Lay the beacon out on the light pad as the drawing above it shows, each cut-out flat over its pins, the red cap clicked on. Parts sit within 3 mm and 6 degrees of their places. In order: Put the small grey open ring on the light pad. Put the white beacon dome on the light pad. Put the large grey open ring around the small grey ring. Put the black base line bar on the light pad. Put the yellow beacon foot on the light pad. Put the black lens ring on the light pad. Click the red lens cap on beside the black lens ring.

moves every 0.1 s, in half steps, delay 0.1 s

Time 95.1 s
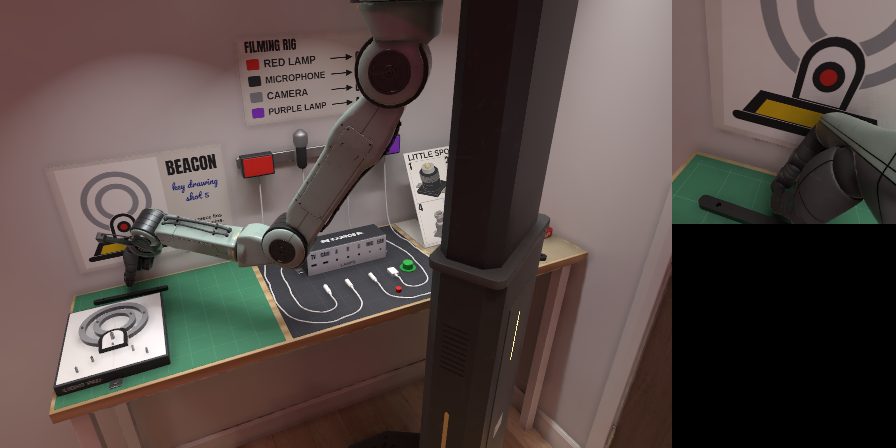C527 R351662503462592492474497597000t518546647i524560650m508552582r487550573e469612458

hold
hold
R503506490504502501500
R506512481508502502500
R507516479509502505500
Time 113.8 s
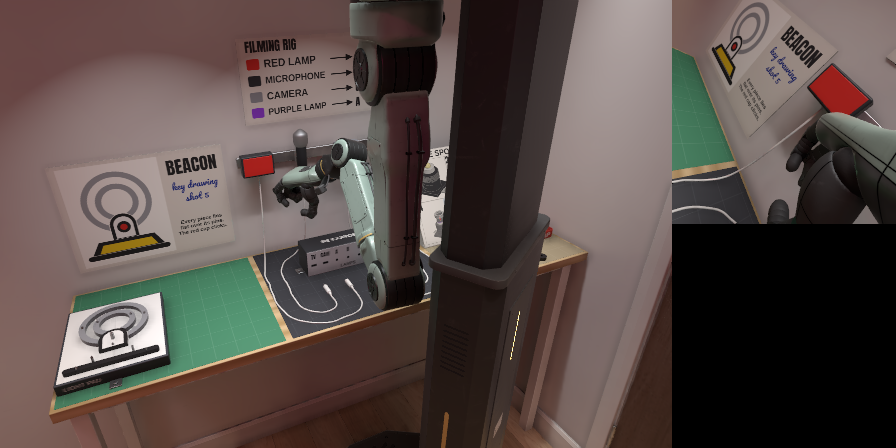C527 R467629532484596525416474548023t522527629i522586630m508552589r487548580e522627437

R601520518502506488500
R601524513499508489500
R604526510499510489500
R603528506499510489500
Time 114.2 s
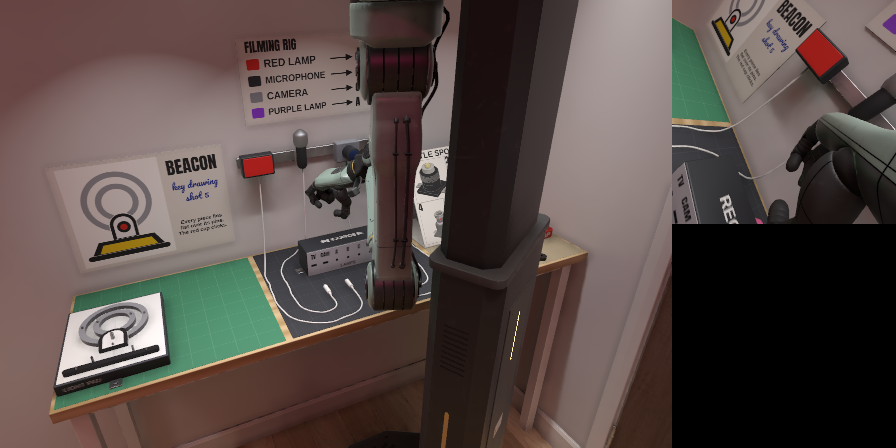C527 R490633536491596527417478551023t522527629i522586630m508552589r487548580e520627435

R602528501499512489500
R601528499499514489500
R602528495497514491500
R601530493497516491500
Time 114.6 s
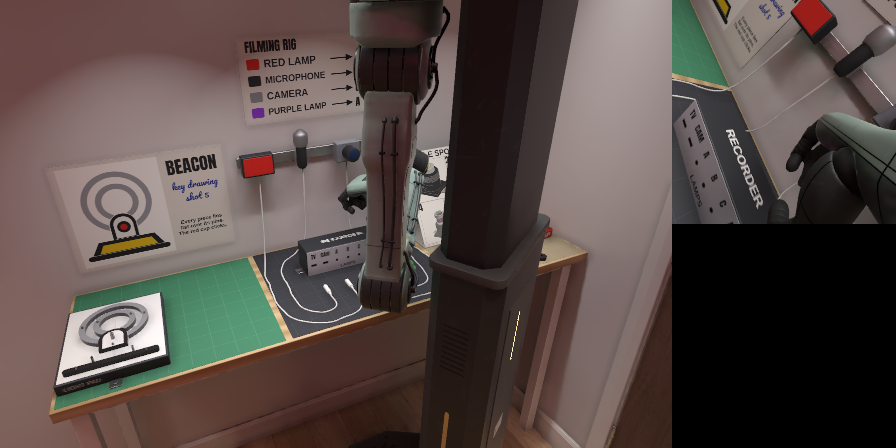C527 R516639537500596528421482558023t522527629i522586630m508552589r487548580e516627435

R602530491497518491500
R601532486496518492500
R600530484496520492500
R600532482494520492500
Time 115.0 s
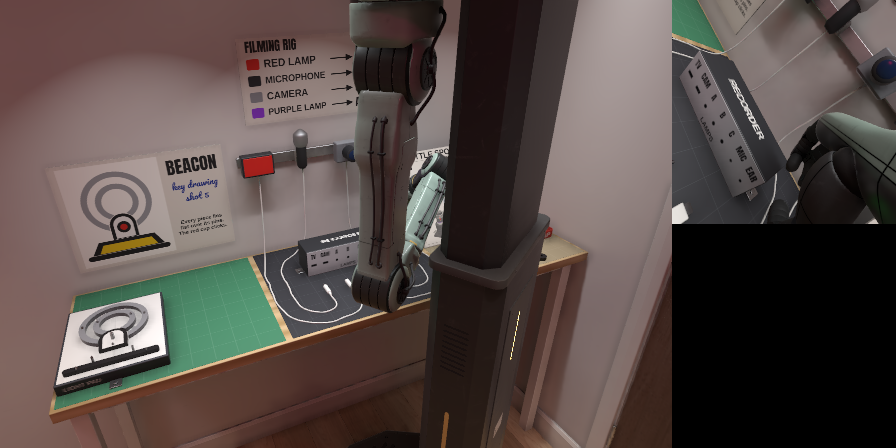C527 R539646534507596527428486568023t522527629i522586630m508552589r487548580e515627437

R599532479494520492500
R599532479496522492500
R600532477496522492500
R598532475494522494500
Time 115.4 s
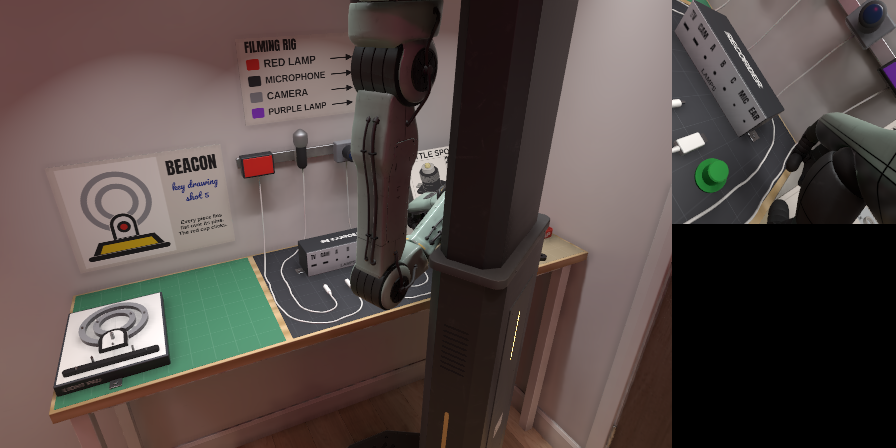C527 R561653530515596524439490579023t522527629i522586630m508552589r487548580e516627441

R596532474494524494500
R598534475496524492500
R596534474496524492500
R596534476496524492500
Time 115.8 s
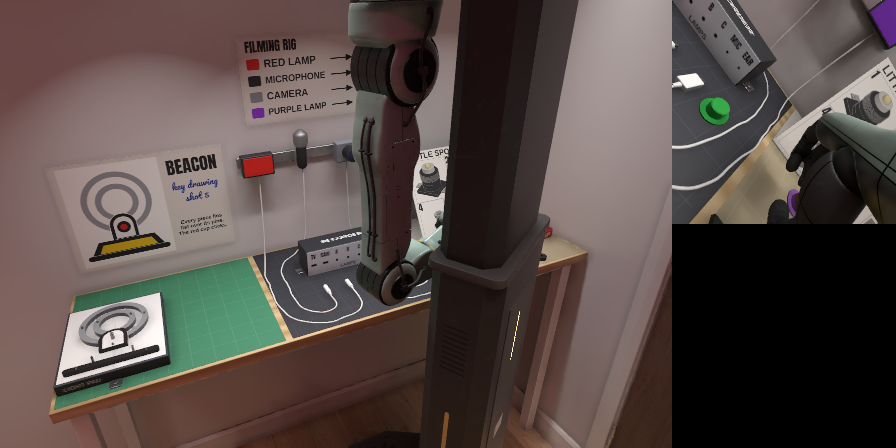C527 R581659525521596519451493587023t522527629i522586630m508552589r487548580e519627444

R591536477496522494500
R579532481497518495500
R558526489497512495500
R535518496497508495500
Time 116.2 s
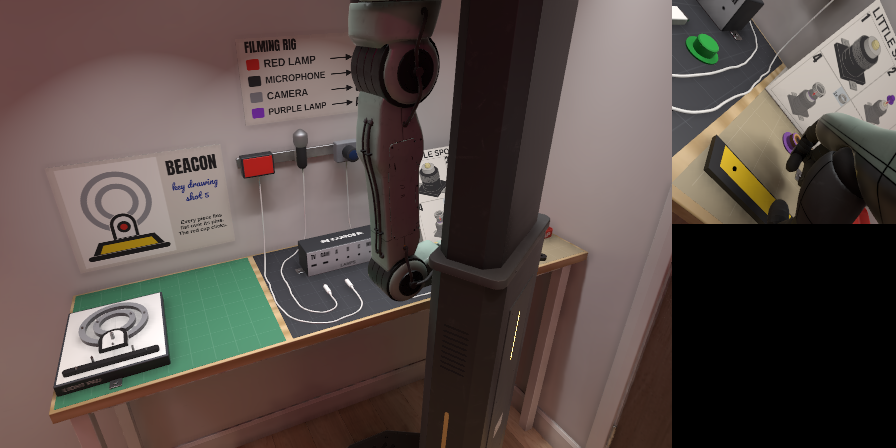C527 R601666519526595514465496593023t522527629i522586630m508552589r487548580e525627447

hold
hold
hold
hold
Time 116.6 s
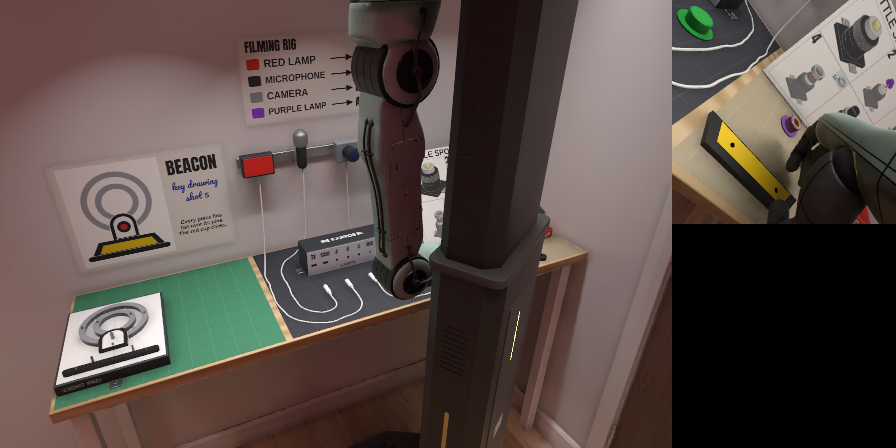C527 R605668519529595512468497595023t522527629i522586630m508552589r487548580e527627448

R493510496
R486520491500502500500
R488524492
R495520496
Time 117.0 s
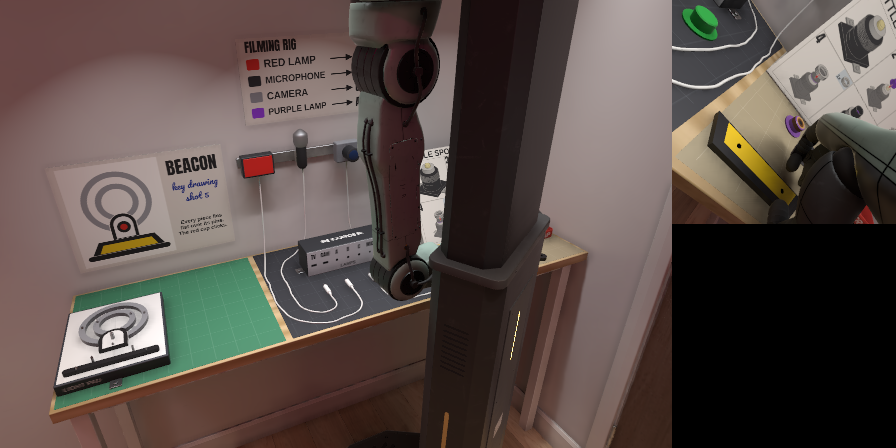C527 R604670518529595512468498595023t522527629i522586630m508552589r487548580e525627447

R500512500
hold
hold
Rt500502500i500498500
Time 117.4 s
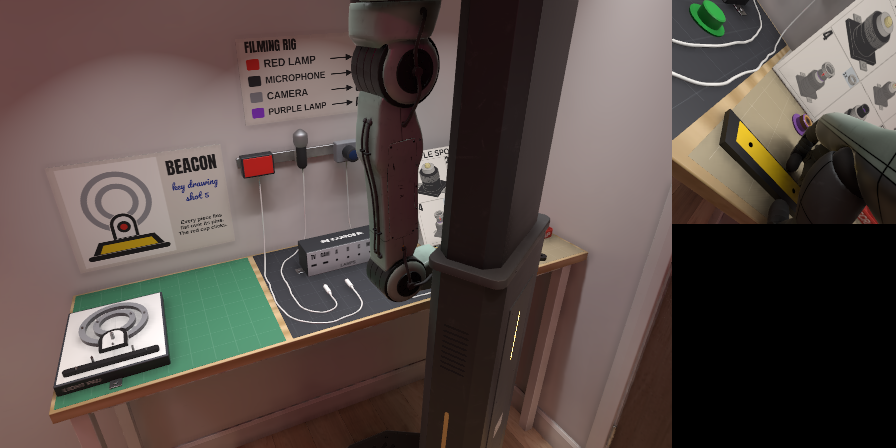C527 R603673518529595512469498595023t522527629i522586630m508552589r487548580e524627446

Rt500505500i500495500
hold
Ri501495500
Rt500502500i501495500
Ri500498500
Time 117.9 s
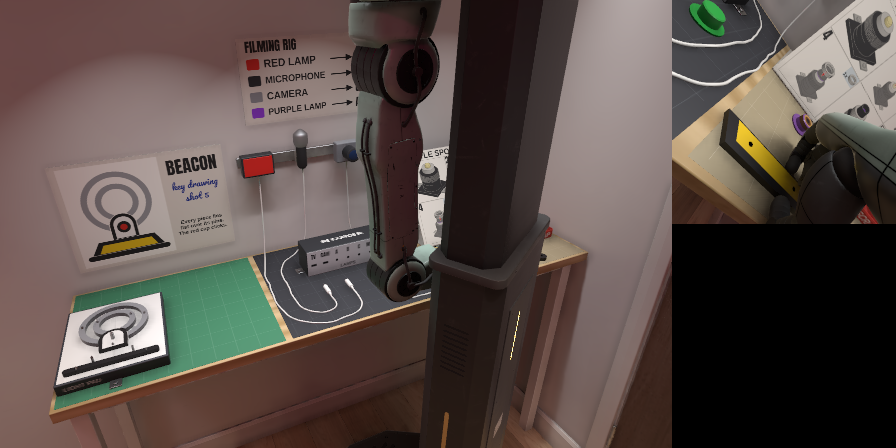C527 R603673518529595512469498595016t522531629i523581630m508552589r487548580e524627446

Rt500501499i500497499m500500499r500500499
Rt501505497i501494497m500500497r500500496
Rt501509496i502490495m500500496
R500496500t501507497i501492497m500500496r500500496
R500490500t500505499i501493499m500500496r500500497
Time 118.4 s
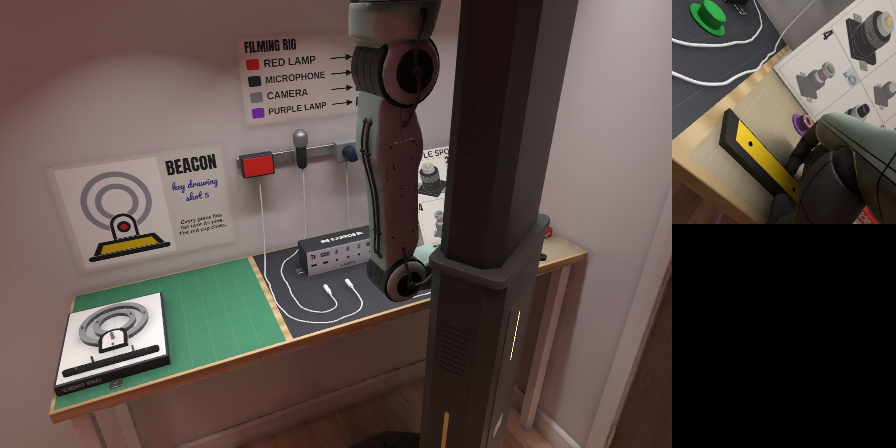C527 R603673518529595512469498595014t523533628i523579630m508552586r487548576e524627446

R500484500t500504499i501495499m500500496r500500497
R500478500m500500496r500501497
R500476500m500500496r500501497
R500476500i501494498m500500496r500501497
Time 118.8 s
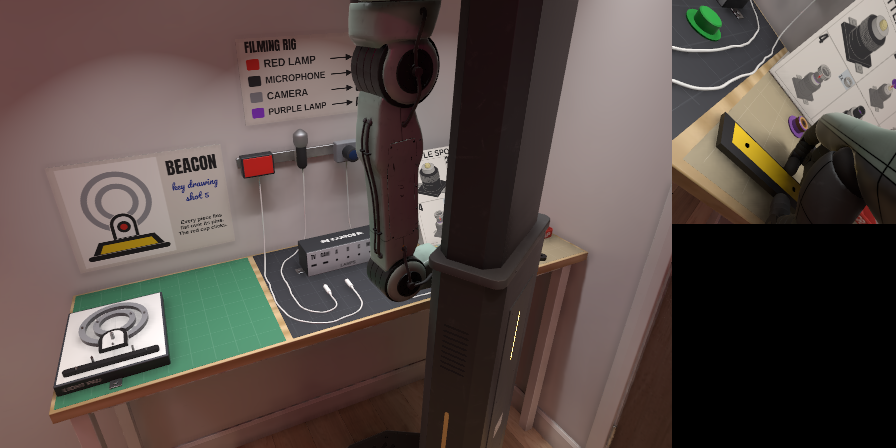C527 R603669518529595512469498595014t523533629i523579631m508552581r487549572e524627447

R500484500
Rm500501498r500501497
hold
hold
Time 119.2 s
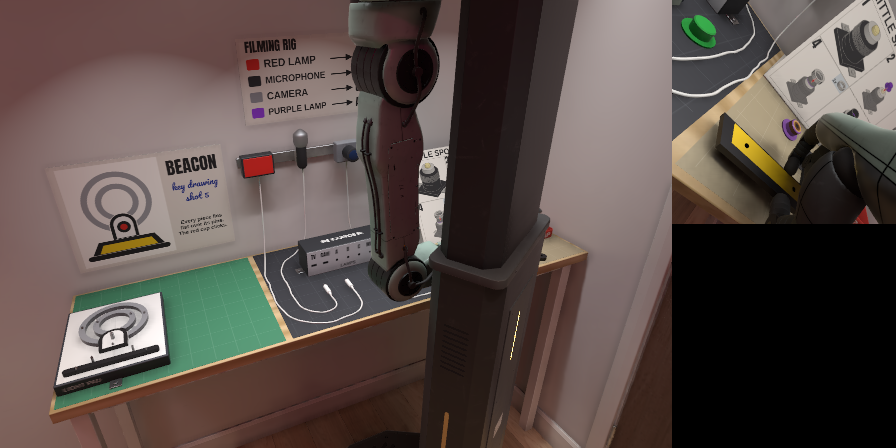C527 R603667517529595512469498595014t523533629i523579631m508553577r487550568e525627447

R480486502501492503500m500501499r500501499
R458474507501484503500
R432470514501476503500i501494497
R412472518501470504500t500505498i501492497
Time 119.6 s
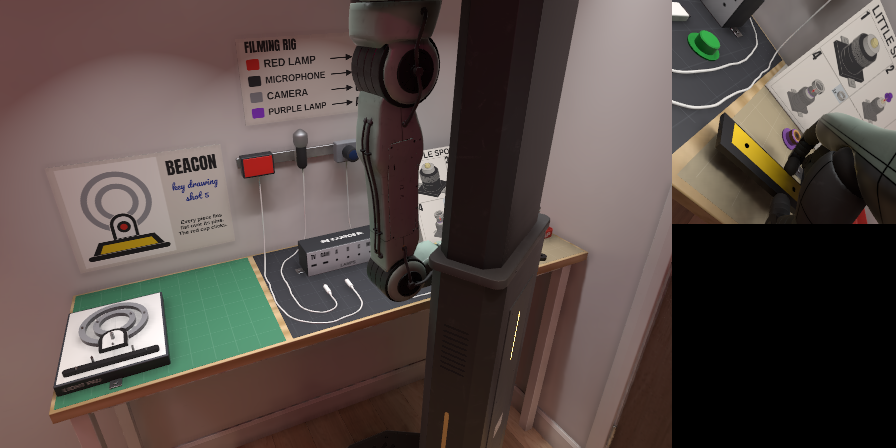C527 R599664518527595514463497593014t523533629i523579631m508554576r487551567e524627446

R403474519501466504500t500504498i501494497
R402476519501464504500t500505498i501493497
R398478518503464505500t500507498i501491497
R398480516503464505500t500508497i502490496
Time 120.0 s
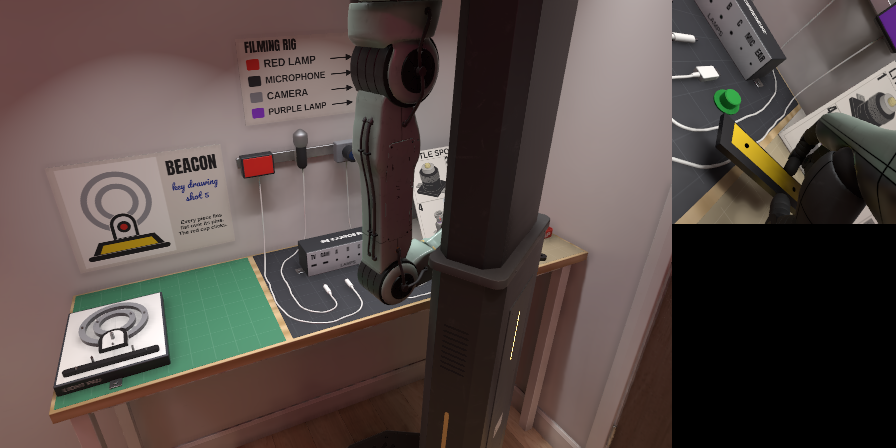C527 R578658523521595521442496581014t523533629i523579630m508554576r487551567e519627444

R397482513503462505500t500509496i502489495
R400482512503462505500t500510496i502488495
R398482509501464503500
R398484505501464503500
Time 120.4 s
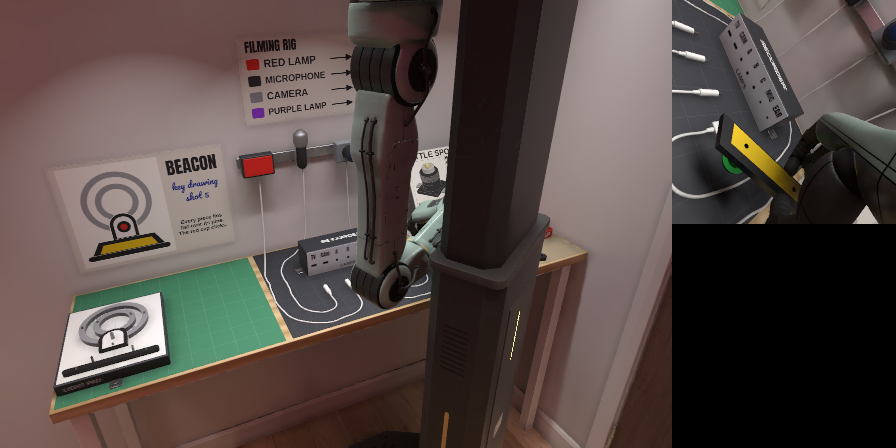C527 R552653526512595527420493559014t523533629i523578631m508554576r487551567e515627439

R399486501503462505500
R399486499503462505500
R401488495501462503500
R399488493501462503500
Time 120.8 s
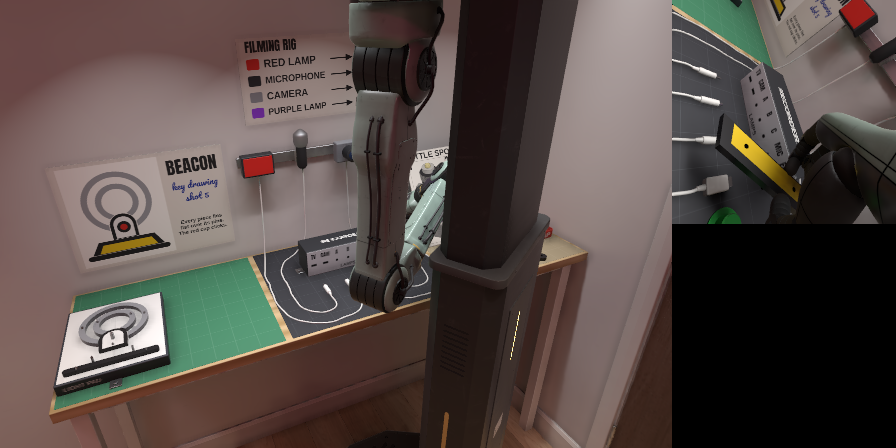C527 R529650526503595531406492534014t523533629i523578631m508554576r487551567e514626435

R401488489501462503500
R402490485501462503500
R402492483501464504500
R403492481501464504500
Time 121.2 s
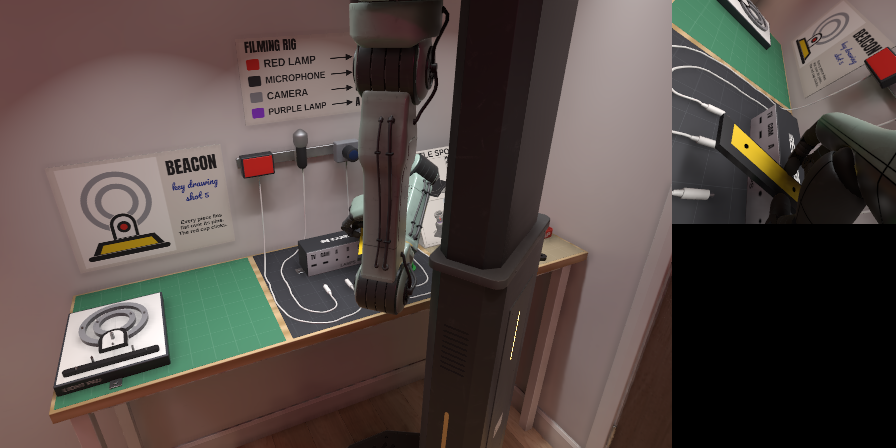C527 R510648524496595531401493510014t523533629i523578631m508554576r487551567e516626433

R402492477501462503500
R403492475503462503500
R404492473503462503500
R405494469501464503500
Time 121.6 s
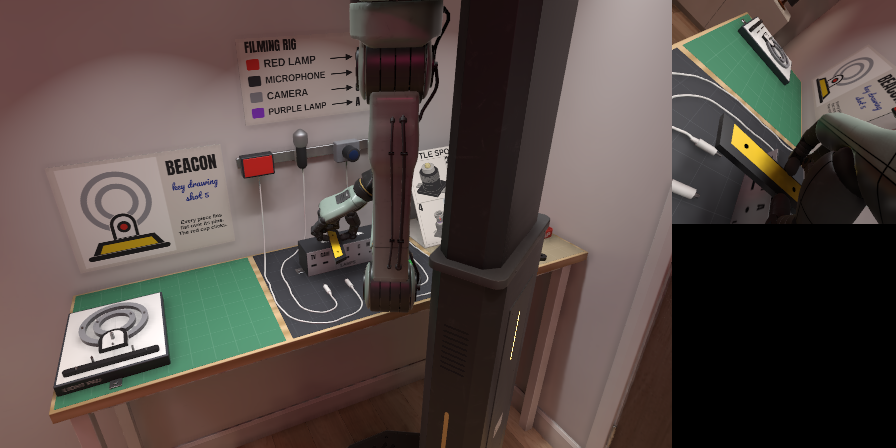C527 R488646519488595530402493482014t523533629i523578631m508554576r487551567e520626433

R403496467501464503500
R404496465501462503500
R405498461501462503500
R405498457501462503500
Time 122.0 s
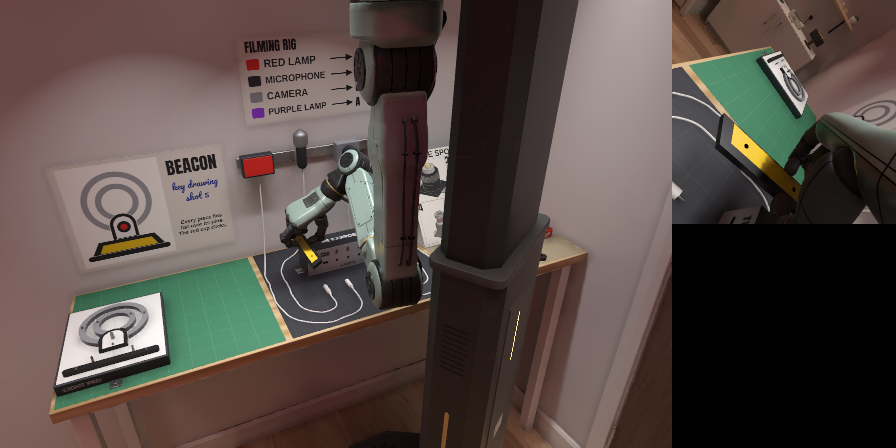C527 R467645511480594527411494455014t523533629i523578631m508554576r487551567e522627438

R405498455501462503500
R406500453501464503500
R406500451501464503500
R408500447500464500500
